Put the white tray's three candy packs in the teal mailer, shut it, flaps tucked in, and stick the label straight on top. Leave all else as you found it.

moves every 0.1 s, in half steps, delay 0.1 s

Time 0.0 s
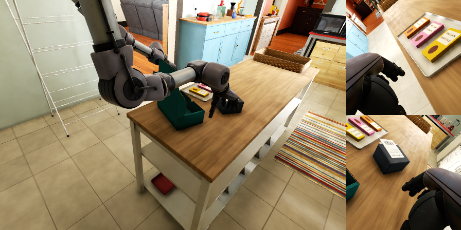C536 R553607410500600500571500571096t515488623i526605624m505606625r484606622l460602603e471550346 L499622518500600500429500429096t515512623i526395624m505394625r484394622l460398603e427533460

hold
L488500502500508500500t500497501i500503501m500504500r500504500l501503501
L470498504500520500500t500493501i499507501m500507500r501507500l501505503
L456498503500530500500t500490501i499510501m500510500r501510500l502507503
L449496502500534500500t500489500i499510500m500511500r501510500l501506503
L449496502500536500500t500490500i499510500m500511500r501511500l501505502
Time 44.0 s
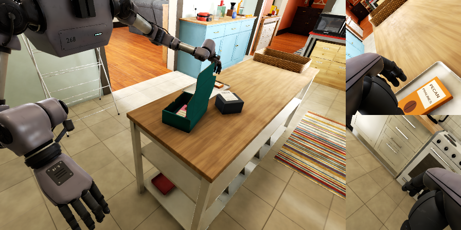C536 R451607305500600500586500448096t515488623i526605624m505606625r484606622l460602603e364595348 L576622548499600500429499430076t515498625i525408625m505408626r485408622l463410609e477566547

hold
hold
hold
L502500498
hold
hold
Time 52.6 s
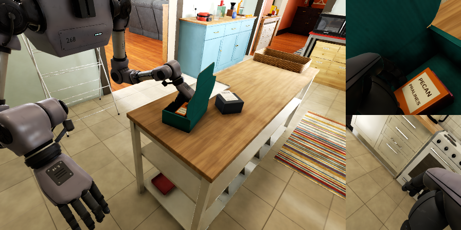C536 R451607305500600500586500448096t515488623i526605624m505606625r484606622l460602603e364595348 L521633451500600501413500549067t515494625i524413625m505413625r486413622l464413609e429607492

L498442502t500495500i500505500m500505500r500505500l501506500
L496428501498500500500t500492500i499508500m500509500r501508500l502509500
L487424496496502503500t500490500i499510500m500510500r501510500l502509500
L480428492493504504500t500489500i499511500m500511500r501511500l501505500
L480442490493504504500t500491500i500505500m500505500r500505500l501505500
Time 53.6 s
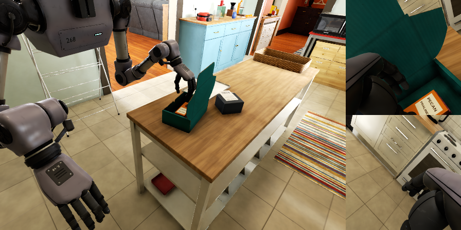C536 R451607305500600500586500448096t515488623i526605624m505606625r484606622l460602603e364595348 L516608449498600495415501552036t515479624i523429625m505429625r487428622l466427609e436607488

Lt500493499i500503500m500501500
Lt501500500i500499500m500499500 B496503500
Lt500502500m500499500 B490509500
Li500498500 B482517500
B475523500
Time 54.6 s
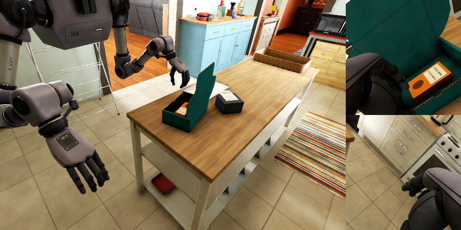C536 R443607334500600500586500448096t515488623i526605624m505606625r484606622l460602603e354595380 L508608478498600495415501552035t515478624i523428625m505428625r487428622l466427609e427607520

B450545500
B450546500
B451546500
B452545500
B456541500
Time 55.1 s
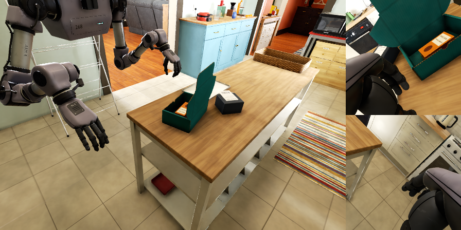C536 R432607370500600500586500448096t515488623i526605624m505606625r484606622l460602603e344595416 L498608513498600495415501552035t515478624i523428625m505428625r487428622l466427609e417607555

B458538500
B463534500
B469529500
B475524500
B481518500
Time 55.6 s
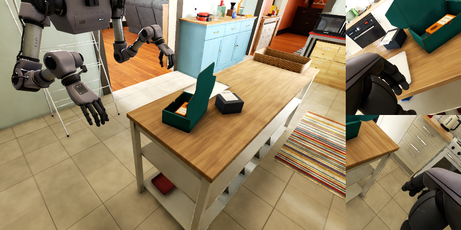C536 R425607395500600500586500448096t515488623i526605624m505606625r484606622l460602603e338595437 L490608538498600495415501552035t515478624i523428625m505428625r487428622l466427609e410607577

B487511500
B494505500
hold
hold
hold
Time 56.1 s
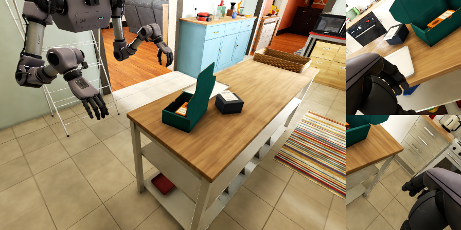C536 R423607402500600500586500448096t515488623i526605624m505606625r484606622l460602603e336595445 L488608546498600494415501552035t515478624i523428625m505428625r487428622l466427609e408607585

hold
R517502505504508499500t500501500i500499500m500499500r500499500l500499501 L507494484496502501500
R538504509510518498500t500504501i500496501m500495500r500495500l501497502 L515486464490506502500
R556504513514526497500t500508501i499493501m500492500r501492500l501494503 L530476443482510503500
R562506516516530497500t500510501i499490501m500490500r501490500l502493504 L534468426479512506500
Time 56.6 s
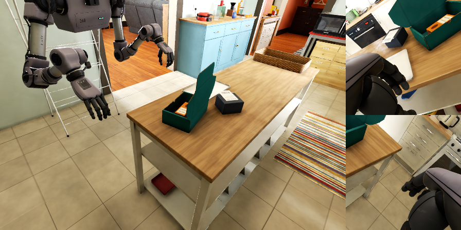C536 R428608403501600505581502441096t515490624i526603625m505603625r484603622l461600604e350600452 L490606540497599489416503554035t515478624i523428625m505428625r487428622l466427609e414607580

R564508516516530497500t500511500i499489500m500489500r501490500l502492504 L537462419479514506500
R564506516516532497500t500511500i499490500m500489500r501489500l502492503 L540456413476514505500
R565506518518532497500t500511500i499490500m500489500r501489500l502491502 L544452414476512505500
R567508517518532497500t500511500i499490500m500489500r501489500l502491501 L545448416478510504500
R564508516516532497500t500511500i499489500m500489500r501489500l502491500 L545446416480510504500
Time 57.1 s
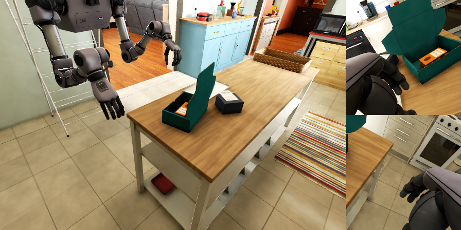C536 R446609409508598520560511421064t515507624i524586626m505587625r486586622l464585610e376600464 L501595517489595471423511563035t515478624i523428625m505428625r487428622l466427609e431602566

R565506518516532497500t500511500i499490500m500489500r501489500 L544446414480510504500
R565506518516532497500t500502500i500499500m500499500r500495500l501496499 L545446416482510503500
R565508518518532497500t501512498i500494499m500497499r500495500l501496499 L547444417482510503500
R564508516518532497500t500499500i500496500m500498500r500498500l500501500 L548444415482508503500
R564508516516532497500t500502500m500495500r500498500l500499500 L547446417484508503500
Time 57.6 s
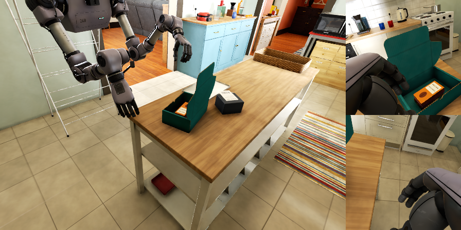C536 R464611414519593532534524409040t516521624i523575625m505577625r487574622l466575609e393595471 L513580493482588457429518568035t515478624i523428625m505428625r487428622l466427609e448591551

R563508518516530497500t500505500i500497500m500498500l500498500 L547450417486508503500
R563508518516530497500t501518497i499492498m500496499 L547452417486506503500
R565508518517532495500t499500500i500501500m500499500l500499500 L548452413484506503500
R565506518517534495500i500503500 L552456410486506501500
R561508519516532497500t499490502 L552466410488506500500
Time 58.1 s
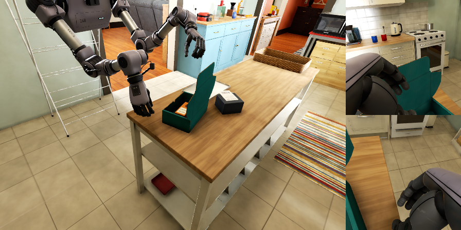C536 R483613419533586538507538408028t515528623i523570625m505572625r487573622l466574609e405587473 L526566469475581448434525571035t515478624i523428625m505428625r487428622l467427609e461574539

R563508518516532497500l500499500 L549474407488504502500
R565506518518532497500 L547488409490502502500
R561506519518530497500 L542502414490502500500
R552506516513526495500 L534510432492502500500
R542506514509522496500 L524514455
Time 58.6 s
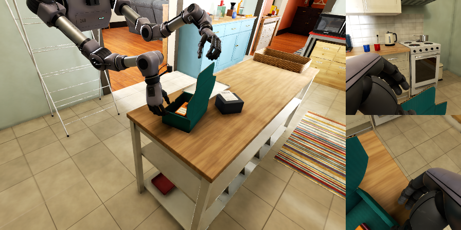C536 R500615424546579540482553417037t515521625i523573625m505572625r487573622l466573609e416576472 L538561445470575442437530572035t515478624i523428625m505428625r487428622l467427609e471550531

R522504508506514499500 L512512477
R507500503
hold
hold
R503514504 L501512504t500498500i500501500m500502500r500502500l500502500
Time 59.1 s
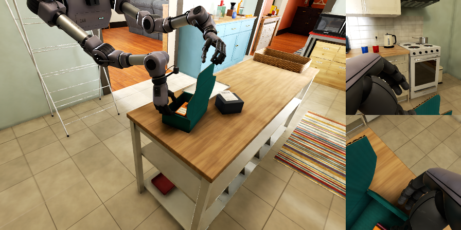C536 R504615425551577539476556421037t515521625i523573625m505572625r487573622l466573609e417574472 L540563441470575441437531571035t515478624i523429625m505428625r487428622l467427609e472546530

R504530507t500503500i500499500m500499500r500498500l500499500 L499524506t500495500i500504500m500505500r500504500l501505500
R502546512t500505500i500496500m500495500r500495500l501496500 L496538509500502500500r501506500
R502552512 L495546507t500496500i500504500m500505500l501505500
R504548507i500496500l501497500 L499542504t500501500i500499500m500501500
R503536504t500505499i500499500m500500499r500496500l501495500 L500532502t500496499i500502500m500501500
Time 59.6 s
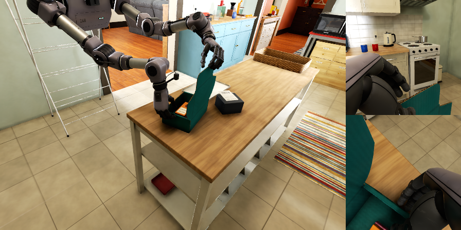C536 R505626428550577539476556420029t515525625i523570625m505569625r487569622l467570609e417575473 L539571442470575441437531572025t515473624i522433625m505434625r488434622l468433609e471550531

R503520504t501508498i500498499m500499499r500496500l501496500 L500518500t500499500i500501500m500501500
Rt501500500i500499500m500499500r500500499l500500499 Li500501500m500501500
Rt500497500m500499501r500502500l500502500 Lt500495499i500502499m500502499
Rt499498501i500502501m500502501r500498500l501498500 Lt500500501i500501500m500501500r500502500l500501500
Rt499503500r500496500l501496500 Lt500497500i500503500m500505500r501506500l501505500
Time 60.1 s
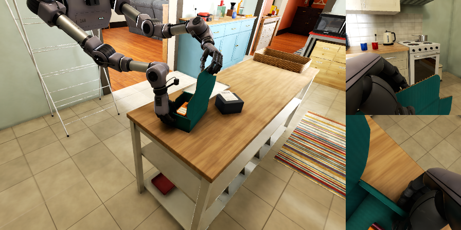C536 R506629428551577539476556420026t515527624i522568625m505568625r487568621l468568609e417575473 L539575442470575441437531572021t515470624i522434625m505435625r488435622l468434609e471551531

Ri500502500r500495500l501495500 Lt500498501
Rt500504500r500499500l501495500 Lt500495500i500504500m500505500r501506500l501505500
R500500500t500503500l501496500 Lt500496500i500504500m500505500r501506500l501505500
Rt500503500r500501500l501495500 Lt500495500i500504500m500505500r501506500l501505500
Rt500503500l501495500 Lt500495500i500504500m500505500r501506499l501505500
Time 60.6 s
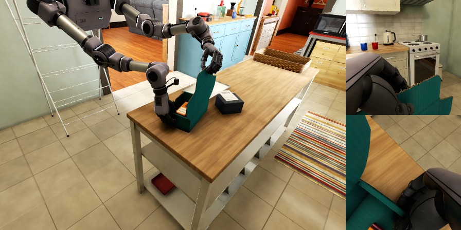C536 R506629428551577539476556420023t515532624i523570625m505570625r488565622l469560609e417575473 L539575442470575441437531572011t515466624i522438625m505442625r488444622l469441609e471551531

Rt500503500l501495500 Lt500495500i500504500m500505500r500505499l501505500
Rt500503500l501495500 Lt500495500i500505500m500505500l501505500
Rt500503500l501496500 Lt500495500i500501500
Rt500503500l500499500 Lt500495498i500502499m500500499
Rt500503500 Lt501490496i500505498m500501499
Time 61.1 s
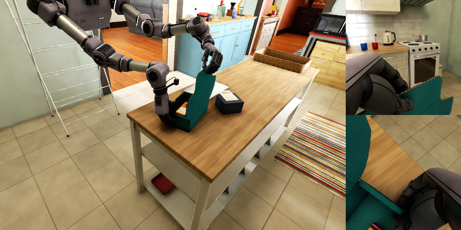C536 R506629428551577539476556420019t515536624i523570625m505570625r488565622l470554610e417575473 L539574442470575441437531572002t515461625i521441626m505448626r489449621l471448609e471551531

Rt500501500i500499500m500499500r500499500l498511500 Lt502486494i499508497m500502498
Rt501506497i500496499m500498499 Lt501488495m500503498
Rt501511496i500494499m500496499r500498499 Lt501488496i499509497m500504498r500501500l500501500
Rt501512495i500494499
Rr500497499 L500500502498500498500
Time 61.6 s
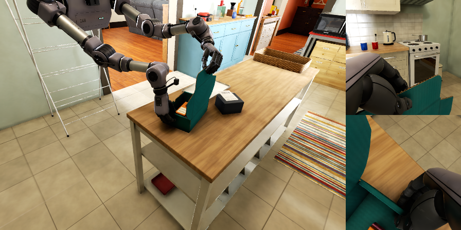C536 R506629428551577539476556420014t515539623i522568625m505568625r488565622l468565610e417575473 L539575442470575441437531572000t515459624i521441625m505448625r489450621l471449609e471551531

Rm500497499r500498500 L493500505493500493500
Rt501509497 L484502511486500489500
L476506515480500483500
Rr500497499 L474510515478500480500
L476512515475500478500
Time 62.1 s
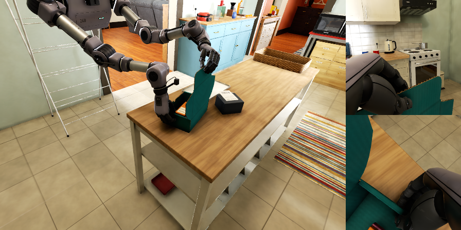C536 R506629428550577538476555420013t515539623i522567625m505568625r488565622l468565610e417575473 L536575444478570433441545567000t516459624i521441626m505448625r489450621l471449609e464567535

L476516515475502478500
L478522514475502478500
L480526512476500480500t500490496i499511496m500503499
L480532510473502479500
L480536510473502477500t498492497i499514495
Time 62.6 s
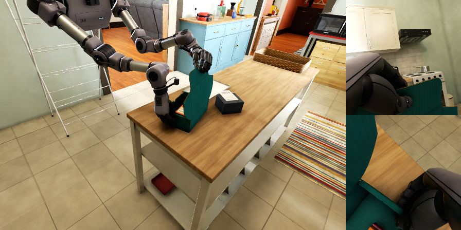C536 R506629428550577538476555420013t515539623i522567625m505568625r488565622l468565610e417575473 L531577447490558419452568555000t517456623i522439626m505448625r489450621l471449609e457579541

L483540507473502477500t497494498i499514496
L485544505473502479500i499513496
L489548504475502478500t498493497i499513496
L488552502473500479500
L490546502474502483500
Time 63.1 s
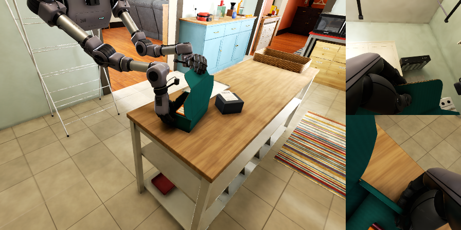C536 R506629428550577538476555420014t515539623i522567625m505568625r488564621l468565610e417575473 L528583449502535406473590533000t518453622i522439626m505443627r489447622l471449609e458584550

R498500498502500500500 L492538502479502486500t499494498i499507498m500506498
L480526510486502491500t500497499i500501500m500502499r500503499
L465520517491502496500t500498499i500497501m500500499r500502499
L468520514t500498499i500496501m500499500l500501499
L483522507498502502500t500497499i500498500m500501500r500503499l501502499
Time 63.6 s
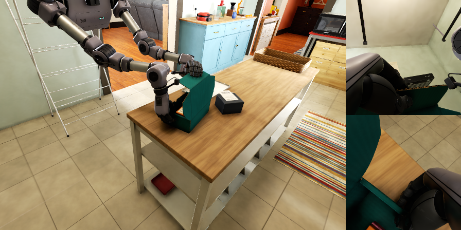C536 R506629428551577538476555420014t515539623i522568625m505568625r488564621l468565610e417574473 L523588452506519402485597518001t517457623i522440626m505442627r488444623l471446610e458585552

L490526502501502504500t500498499i500499500m500501500r500503499
L490532502504502507500t500499499i500498500m500500499r500502499l500502499
L490536502506502509500t500502499i501495500m500496499r500499499l500500499
L494538499508502511500t500501499i500499500m500499499r500502498
L497538496509502513500t500503499i500497500m500496499r500500498l500500499
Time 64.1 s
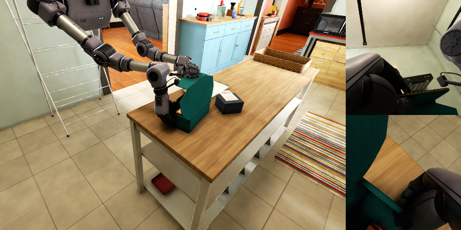C536 R506629428551577538476555420014t515539623i522568625m505568625r488564621l468565610e417574473 L521592454505521402484597520009t516460623i522435626m505439627r488438624l469438611e456587553

L499540496511500514500t500503499i500499499m500499499
L501542496514500518500t500507499i500496499m500496499r500500496l500502497
Rt500507498i500496499r500499500 L501542496514502520500t501511500i501494500m500495500r500500496l500502497
Rt500502500i500499500m500499500r500499500 L505542495514502520500t501514500i501492500m500492500r500499495l500502498
Rt500499500i500501500m500501500r500501500 L507538495514502520500t501511500i500495500l501506499
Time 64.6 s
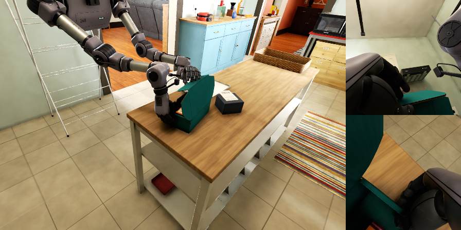C536 R506629428551577538476555420014t515539623i522568625m505568625r488564621l468565610e417574473 L522598453503530405477593529026t515473623i522431626m505434626r487429621l466425609e455587553

Rl500501500 L505514495511502516500t500503501i500498500r500498500l501504499
Rt500500499i500501500m500502500r500502500l500502500 L498498498513500514500t500498501i500501500r500499502
Rt500499500i500501500m500502500 L485474505518500519500i500502500l501505499
R498498500t500497500i500503500m500504500r500503500l499504500 L477450509525500524500l501504500
R498482498t500491500i501506500m500504500r500505500l499506500 L489432504527500525500t499499500
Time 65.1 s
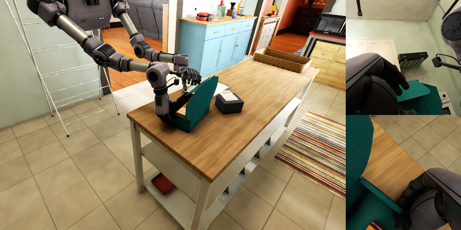C536 R506629428551577539476556421018t515537623i523569625m505570625r488566622l468567610e417574473 L521599453498541409466585540035t516478624i523428626m505429626r487428621l467430607e450590552

R498464492i500502500m500501500r500502500l500502500 L502428500527500525500l501503501
R502448477493492497500t500489500i500504500m500503500r500504500l499503500 L513428506530500527500
R500442461486484493500t500492501i500502500m500502500 L516436517530500527500l500501501
R499446453484478491500i500501500m500501500 L509442545530498527500l499497501
R496452450480474492500i500499501m500499501 L501452567527498525500t500501500i500499500m500499500l499495501
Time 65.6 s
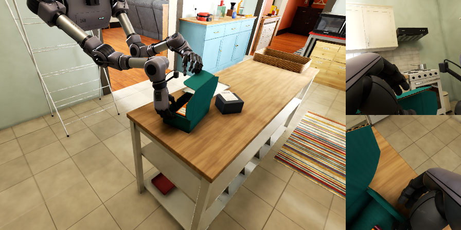C536 R505617422550578538484551416036t515524624i523575625m505575625r487571622l467572610e416575470 L521580457484564425447559561034t515477624i523429626m505429626r487429621l468433609e449587545

R497456454480472490500t500499500i500497500m500497500 L507472558520494517500l499495500
R500460459480472490500m500497500 L521490537512488508500
R499462462480474490500i500497500m500498500 L541502531511480504500l500499500
R499464465480474490500 L558506533511474504500
R500468471480474490500i500499500 L572510537513472504500
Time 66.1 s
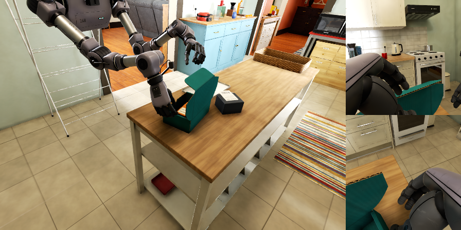C536 R505606410548580535512534407035t515522624i523572625m505572625r487572622l467573610e414576464 L528575471485573433433542561036t515478624i523428626m505428626r487429621l467428609e453586548

R501470475480474490500 L578514534513472504500
R504472477480474490500 L583520528513470506500
R507472482479472488500 L584524524513470506500
R507472486480472490500 L577526517513472504500
R508474488480474490500 L568528513513474502500
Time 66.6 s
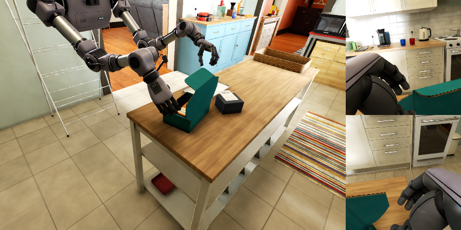C536 R506598404547582531538513409034t515522624i523571625m505572625r487572622l467573610e411577460 L550580479498580440416532545036t515478624i523428626m505428626r487429621l467428609e462579548

R513474491480474490500 L553526508511478502500
R515478495480474490500 L535520503508484500500
R518478497480474490500 L518512500
R518478498482474489500
R523478502480472490500 L500500500500500500500
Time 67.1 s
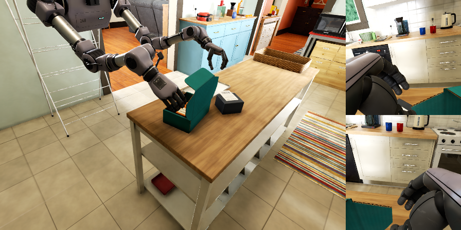C536 R509592402547584527558493419034t515522624i523571625m505572625r487572622l467573610e411576458 L561586481505584446410527535036t515478624i523428626m505428626r487429621l467428609e465575546

R527478505480472490500
R528478507482476489500 L502500500
R526482507484478491500
R515490505491486494500
R504496501
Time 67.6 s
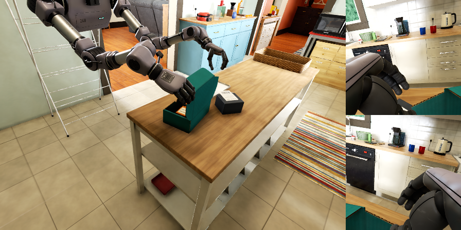C536 R516586403549584524575474439034t515522624i523571625m505572625r487572622l467573610e413572455 L561586481505584446410527535036t515478624i523428626m505428626r487429621l467428609e465575546

hold
hold
R504512507500504500500t500501500i500499500m500498500r500498500l500499500 L503508485500502500500t500498500i500502500m500502500l500502500
R507526517500508500500t500504500i500495500m500495500r500495500l501496500 L506520470500506500500t500497500r500504501l501505500
R513538524500508500500m500495500 L499534464500506500500t501492499i500504499m500502499r501506501l501506500
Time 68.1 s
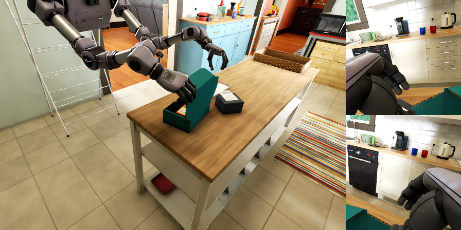C536 R517586404549584523575473439034t515523624i523571625m505571625r487571622l467572610e413572456 L561586480504584446411527535035t515478624i523428626m505428626r487429621l467428609e465574545

R515542526t500504500i500495500m500495500r500495500l501496500 L489542467500504500500t500498500i500503500m500503500r500501500l500502500
R513540524t500503500i500497500l501496500 L486542472t500496500i500505500m500505500r500502500l500502500
R512530518i500499500m500499500 L488534478r500502500
R508516511t500506499i500497499m500498499 L493520487i500501500m500501500
Rt500501500i500499500m500499500 L499506496t501493498i500503499m500502499l500501500
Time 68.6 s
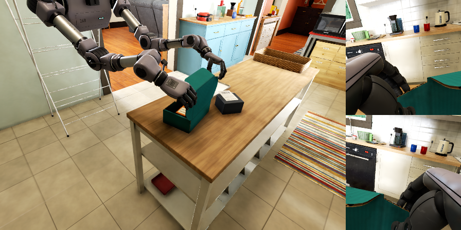C536 R521597410550584521573473437022t515528624i522565625m505565625r488565621l468566610e414575462 L559597471502584446412527538023t515472624i522435625m505434625r488434622l468433609e464573541

Rt500501500i500499500m500499500 Lt500499500i500501500m500501500
R500500500t500504499i500497500m500498500r501494500l501494500 Lt500496499i500503499m500502499r500505500l501505500
Rt500501500i500498500m500498500r500497500l501495500 Lt499503501i500499500m500501500r500502500l500501500
Rt500503500i500496500m500495500r500495500l501493499 Lt500499500i500503500m500504500r500505500l501504500
Ri500496500r500495500l501493499 Lt500498501i500502501r501506500l501505500
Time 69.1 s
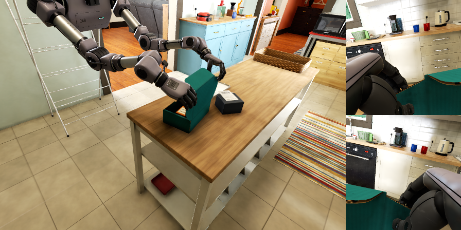C536 R521597410550584521573473437015t515532623i522562625m505562625r488561622l469561610e414575462 L559597471502584446412527538018t515469624i522436625m505436625r488438622l468436609e464573541

Rt500502501m500495500 Lm500504500
Rt500503500i500496500m500495500r500495500l501496500 Lt500497500i500504500m500505500r501506499l501505500
Rt500503500i500496500m500495500r500495500l501496500 Lt500495500i499505500r501507499l501505500
Rt500504500i500496500m500495500r500495500 Lt500495500i499505500m500505500r500501500l501505500
Rt500504500i500496500m500495500 Li500505500m500505500r500499500l501505500
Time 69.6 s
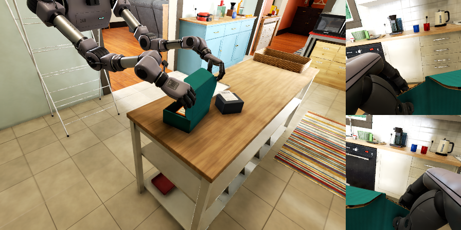C536 R521597410550584521573473437005t515535624i521556625m505555625r489554622l471553609e414575462 L559597471503584446412527538007t515464624i521442626m505443625r489446622l470444610e464573541

Rt500499500i500496500r500499500 Lt500495500i499506500m500505500
Rt500502500i500499500m500500499r500499499l500498500 Lt500501500i499506500m500505500
Rt500507498i500499499m500500499r500498499 Lt500496498i500502499m500500499r500501500l500502500
Rt501512496i500497498m500499499 Lt501491497i500503498m500501499
Rm500498499 Lt501486495i500503497m500500498r500502499
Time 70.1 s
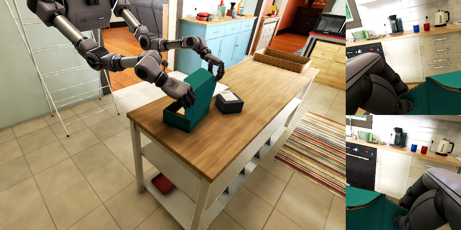C536 R521597410550584521573473437001t515537624i521553625m505553625r489553622l471550609e414575462 L559597471502584446412527538001t515462624i521447626m505447625r488445622l471449610e464573541

Rt501511496i500495498m500496498l500499500 Lt501489496m500502498r500502499
R498498500501504504500t501510497r500497499 L498498500503494504500i499506497m500504498l500501500
R496498503504512509500 L496498503505488507500t501491497
R495498503507518513500 L495498503509482513500
R495498505511524516500 L493498504511476516500
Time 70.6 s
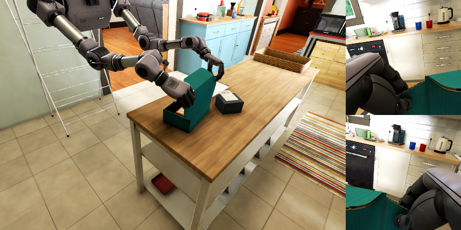C536 R521597411548585521571476434000t515538624i521552624m505552625r489552622l471549609e414574463 L558597471502585447410524535000t515460624i521446625m505446625r489445622l471450610e463573540

R493498507514528518500i500496499 L490498502512474518500
R493500507514528520500 L490498502510472520500
R494500509516530519500 L488500502509470523500i500504499
R496498511518530517500i500498499r500495498 L488498500507470525500
R496500513519530515500 L489498498505470526500
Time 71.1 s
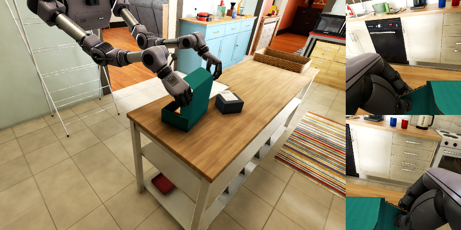C536 R518597413538590521552498414000t515537624i521551624m505552625r489554623l471549609e420569467 L555597472497590456400502510000t514461624i521448624m505446625r488443622l471450610e461568533

R498500513521530512500 L489500496503470524500
R499500515523528512500 L487500494501472524500t503489496i500502499
R499500515525530511500 L484500493499470527500
R501500514524530508500 L486500493497470525500
R501500514525530505500 L488500492495470525500
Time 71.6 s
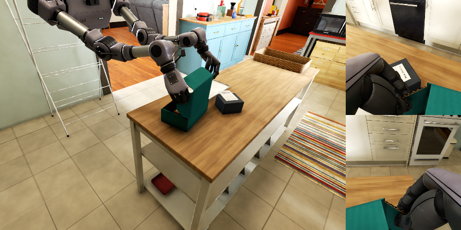C536 R517597416535589529525521405000t515538624i521552624m505552625r489552622l471549609e424562467 L552597472489589456404479481000t514461624i521447625m505446625r488444622l471450610e463561529

R501502514525530505500 L489502494493470526500
R501502514525530503500 L488502492491470524500
R503502516527530501500 L488502492488470523500
R503502518528530499500 L486504493486470523500
R503502516526528495500 L488504492486472521500
